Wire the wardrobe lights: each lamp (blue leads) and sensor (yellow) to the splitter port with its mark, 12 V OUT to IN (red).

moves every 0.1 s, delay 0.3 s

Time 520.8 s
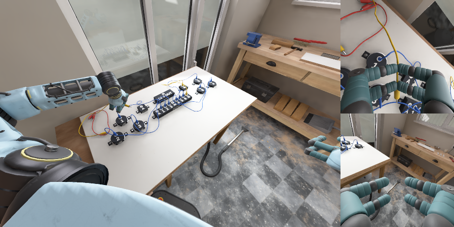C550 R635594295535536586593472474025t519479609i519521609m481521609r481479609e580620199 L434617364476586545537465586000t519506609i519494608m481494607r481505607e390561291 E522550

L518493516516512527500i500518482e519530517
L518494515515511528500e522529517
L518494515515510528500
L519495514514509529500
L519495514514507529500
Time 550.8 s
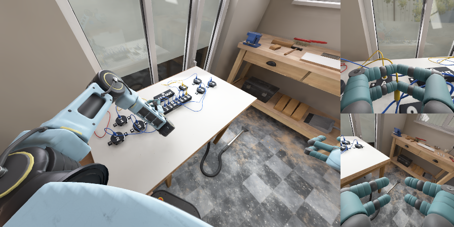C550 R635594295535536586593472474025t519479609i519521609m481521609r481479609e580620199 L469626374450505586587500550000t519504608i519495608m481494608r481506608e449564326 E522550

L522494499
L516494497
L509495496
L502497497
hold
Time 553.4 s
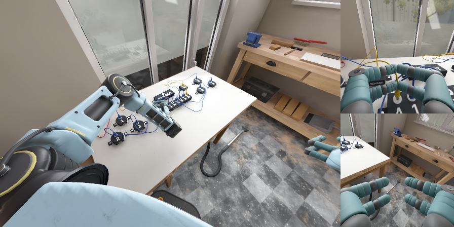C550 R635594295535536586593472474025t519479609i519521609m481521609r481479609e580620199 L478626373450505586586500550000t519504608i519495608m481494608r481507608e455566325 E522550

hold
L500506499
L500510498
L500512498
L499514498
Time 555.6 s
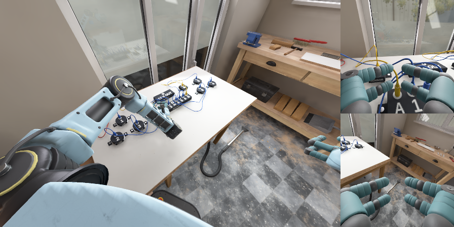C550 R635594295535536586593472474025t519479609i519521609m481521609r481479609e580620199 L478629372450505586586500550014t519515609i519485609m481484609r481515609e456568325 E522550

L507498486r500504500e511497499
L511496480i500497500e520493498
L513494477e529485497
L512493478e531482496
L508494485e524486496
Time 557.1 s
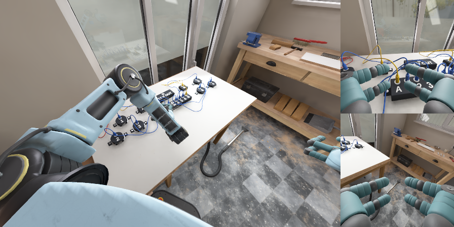C550 R635594295535536586593472474025t519479609i519521609m481521609r481479609e580620199 L485622361450514586587500550025t519521609i519479609m481479609r481521609e465558324 E522550

L479470497473500485500
L463483501473500485500t500495500i500505500m500505500r500495500
L451495503473500485500e411503475
L446500504473501485500t500498500i500503500m500503500r500497500e411518467
L444502504473502486500t500497498i500506497m500506497r500494497
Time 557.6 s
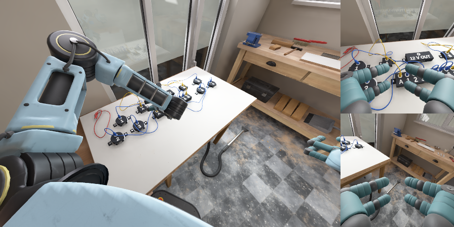C550 R635594295535536586593472474025t519479609i519521609m481521609r481479609e580620199 L481606358458556571587501550025t519521609i519479609m481479609r481521609e441538323 E522550

L444502504473503486500t500499500i500501500m500501500r500499500
L445503503473503487500t500497498i500505497m500505497r500495497
L445503503473504487500t500500501i500499501m500499501r500501501
L445503503473504487500
L444503503474504486500r500502502
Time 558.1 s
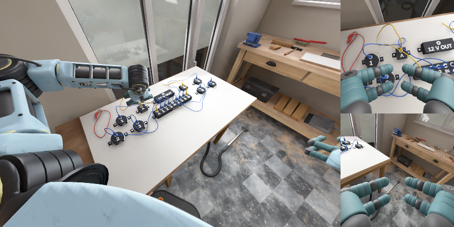C550 R635594295535536586593472474025t519479609i519521609m481521609r481479609e580620199 L456606359478590538589502547013t519515608i519486608m481486608r481515608e400546305 E522550

L439502503478505488500i500499501
L434501503484505491500
L430500503491506496500
L428500502496506499500
L427501503499506501500
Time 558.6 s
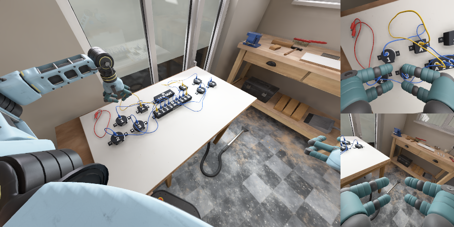C550 R635594295535536586593472474025t519479609i519521609m481521609r481479609e580620199 L431607359499600504592499540014t519515609i519485609m481485609r481515609e390554293 E522550

L428506503500505502500
L433520504500504502500
L441533504
L453536504
L466529504
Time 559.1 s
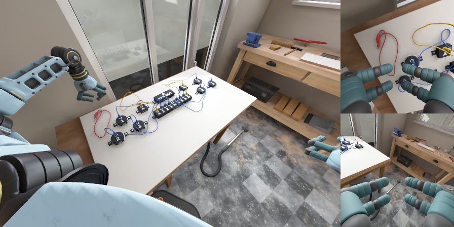C550 R636594295535536586593472474025t519479609i519521609m481521609r481479609e581620199 L399609360502600500595498532014t519515609i519485609m481485609r481515609e387559285 E522550

L481518503
L492508502
hold
hold
hold
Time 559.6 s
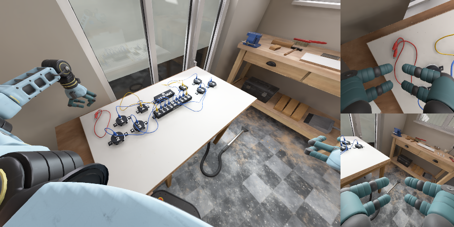C550 R636594295535536586593472474025t519479609i519521609m481521609r481479609e581620199 L386620360501600500595499531014t519515609i519485609m481485609r481515609e387560285 E522550

hold
hold
L500502503
L501502503
hold
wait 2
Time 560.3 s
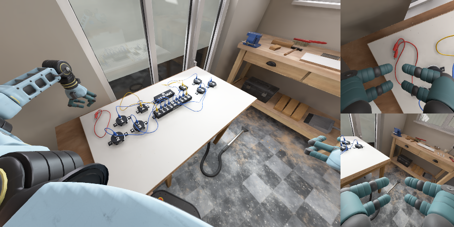C550 R636594295535536586593472474025t519479609i519521609m481521609r481479609e581620199 L385620361500600500595500531014t519515609i519485609m481485609r481515609e387560285 E522550

L500514495500503500500
L501526489500506500500
L502535484500509500500
L502536483500509500500
L503536484500509500500
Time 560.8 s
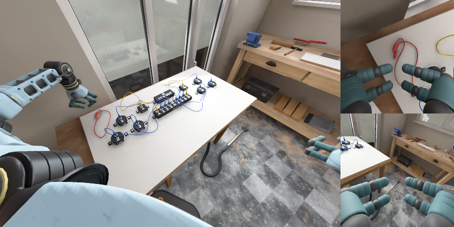C550 R636594295535536586593472474025t519479609i519521609m481521609r481479609e581620199 L386624359500600500596500528014t519515609i519485609m481485609r481516609e386560284 E522550

L502534485500509499500
L501523490
L500512495
hold
L500501500500500500500
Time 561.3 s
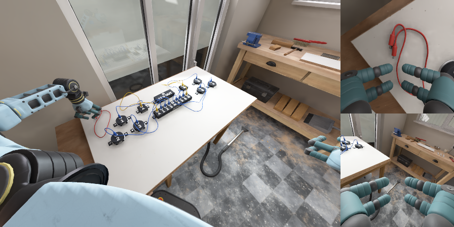C550 R636594295535536586593472474025t519479609i519521609m481521609r481479609e581620199 L387638352500600500599500515014t519515609i519485609m481485609r481515609e385562279 E522550

L500501501
hold
hold
L498511501
L498520501i500501500r500499500
L498524501t500498499i500503498m500503498r500497498
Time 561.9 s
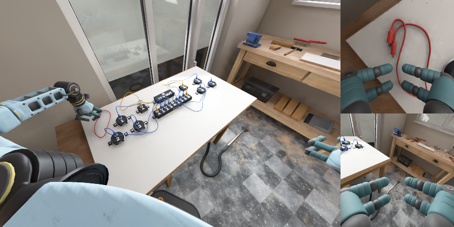C550 R636594295535536586593472474025t519479609i519521609m481521609r481479609e581620199 L388639352500600500599500514014t519515609i519485609m481485609r481516609e385562279 E522550

L499521501t500500501i500500501m500500501r500499500
L499517501t500498499i500503498m500503498r500497498
L500514501t500500501i500500501m500500501r500500501
L500511501
L499508501e501497504
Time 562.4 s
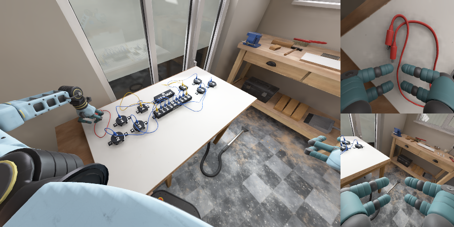C550 R636594295535536586593472474025t519479609i519521609m481521609r481479609e581620199 L387647352500600500599500515012t519515609i519486609m481486608r481514608e386562282 E522550

Le500497503
L499503500
hold
Lt500495500i500505500m500505500r500495500
hold
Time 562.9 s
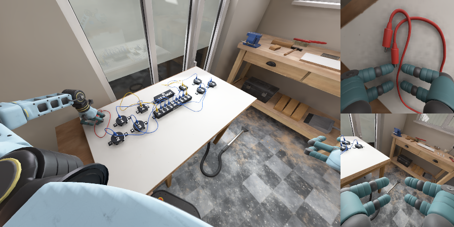C550 R635594295535536586593472474025t519479609i519521609m481521609r481479609e580620199 L387650352500600500599500514012t519514609i519486609m481486609r481514609e386561284 E522550

Lt500495500i500505500
Lt500495500i500505500m500505500r500495500
Lt500495500i500499500r500495500
Lt500501500m500504500
Lt500502500m500505500r500495500
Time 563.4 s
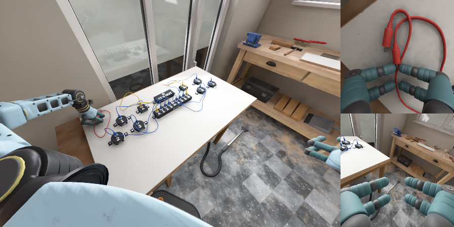C550 R635594295535536586593472474025t519479609i519521609m481521609r481479609e580620199 L387650352500600500599500514002t519509609i519491609m481490609r481509609e386561284 E522550

L499503501
Lm500505500r500495500
Lt500498499i500503498m500504497r500496497
Lt500493494i500511492m500511490r500489490
Lt500488490i500517485m500518482r500483482
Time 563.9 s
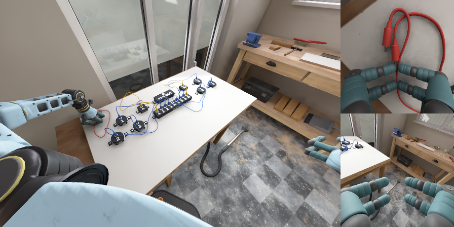C550 R635594295535536586593472474025t519479609i519521609m481521609r481479609e580620199 L387650352500600500599500514003t519509609i519490609m481493610r481506610e386561284 E522550

Lt500489490i500517485m500520480r500481480
L499500501t500490493i500514488m500519482r500481482
L500496501t500490492
L500490501
L500484501i500515487m500519481r500481481
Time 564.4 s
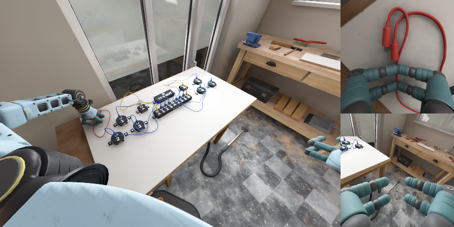C550 R635594295535536586593472474025t519479609i519521609m481521609r481479609e581620199 L387650352500600500599500514000t519505606i519495605m481494608r481505608e386561284 E522550

L499477501
L499473501
L499480501
L499490501
hold
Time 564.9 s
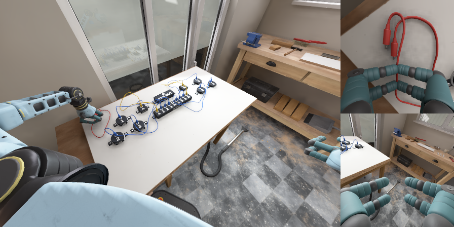C550 R636594295535536586593472474025t519479609i519521609m481521609r481479609e581620199 L387643352500600501599500514000t519505607i519495606m481494609r481505609e385561280 E522550

hold
hold
hold
L500487502502500500500
L500470504506499500500
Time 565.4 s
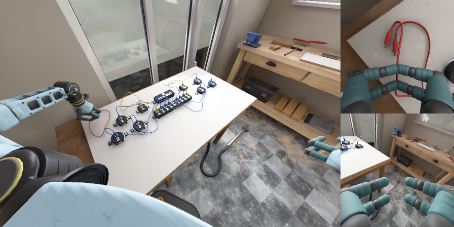C550 R636594295535536586593472474025t519479609i519521609m481521609r481479609e581620199 L387639352500600500599500514000t519505607i519495606m481494609r481505609e385561279 E522550

L500449506510498500500
L500436508513497500500
L499427509514497500500
L499425509514497501500e497503483
L499424509514497500500e498503488
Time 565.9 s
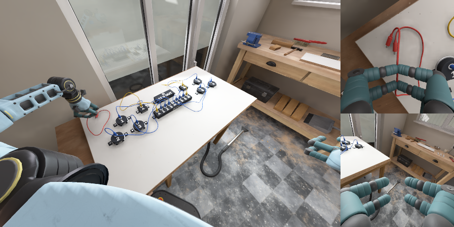C550 R636594295535536586593472474025t519479609i519521609m481521609r481479609e581620199 L387627353500600509599499516000t519505607i519495606m481494609r481505609e383561272 E522550

L500424508515496500500e499502494
L500424509515496499500e500500500
L500424509515497499500e501499506
L500425509514497500500e502497513
L500425508515497499500
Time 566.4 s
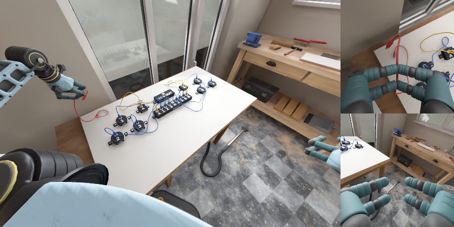C550 R636594295535536586593472474025t519479609i519521609m481521609r481479609e581620199 L387592357498595531598495520000t519505607i519495606m481494609r481505609e382561267 E522550

L503424507515495497500
L507424505515494493500
L514426502515491487500
L520428498514489480500
L525429495513487475500
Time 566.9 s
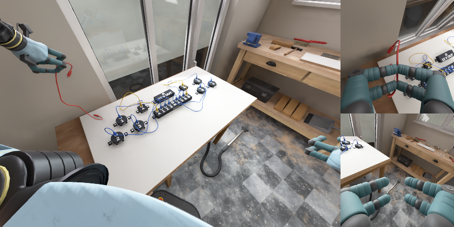C550 R636594295535536586593472474025t519479609i519521609m481521609r481479609e581620199 L388558360498585552596487524000t519505607i519495606m481494609r481505609e383559274 E522550

L529431493512487472500
L535435493510487471500
L543441494507489471500
L555459497501492476500
L567477500494495481500e515478521
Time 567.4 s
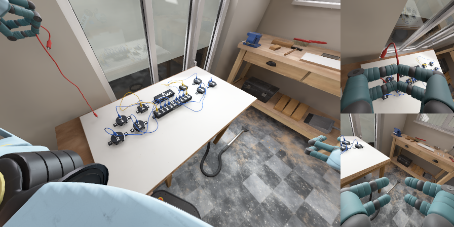C550 R636594295535536586592472474025t519479609i519521609m481521609r481479609e581620199 L397528359511573568583456534000t519505607i519495606m481494609r481505609e386553282 E522550

L574493502489497486500e516479521
L576499503487498489500e520479524
L577503503486499491500e524479526
L577504503486499491500e528481528
L577504502486499491500e531480527
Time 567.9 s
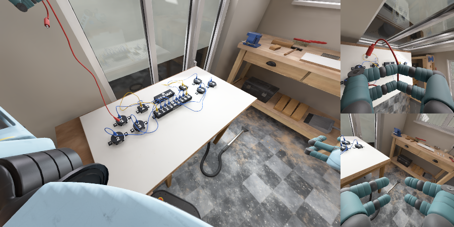C550 R636594295535536586592472474025t519479609i519521609m481521609r481479609e581620199 L426511357526568569557432545000t519505607i519495606m481494609r481505609e393543295 E522550

L577504501486499491500
L577504501486499491500
L577504501486499491500
L577506502486498491500
L577508502486498492500
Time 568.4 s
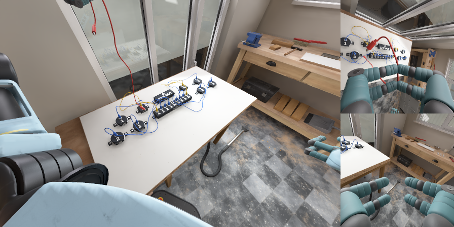C550 R635594295535536586592472474025t519479609i519521609m481521609r481479609e580620199 L457513357533576555548436559000t519505607i519495606m481494609r481505609e404535304 E522550

L576513502487497494500
L575519502488496496500
L573523502489495497500
L573526502489495498500e551493509
L573526502490495498500
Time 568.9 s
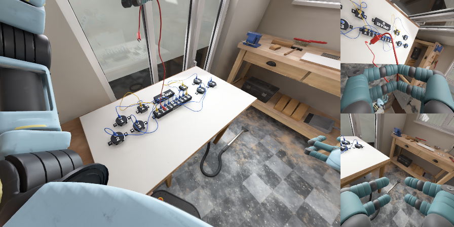C550 R635594295535536586592472474025t519479609i519521609m481521609r481479609e580620199 L495516357541583538538446575000t519505607i519495606m481494609r481505609e428527316 E522550

L573526502490495499500
L572526501490495499500
L570526501490495499500
L559521501492495499500
L543516501495496499500
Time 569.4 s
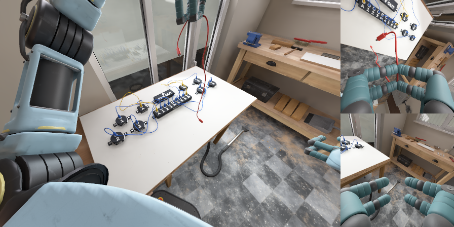C550 R635594295535536586592472474025t519479609i519521609m481521609r481479609e580620199 L528527358539588526531460586000t519505607i519495606m481494609r481505609e453525318 E522550

L523509501
L509504501
hold
hold
hold
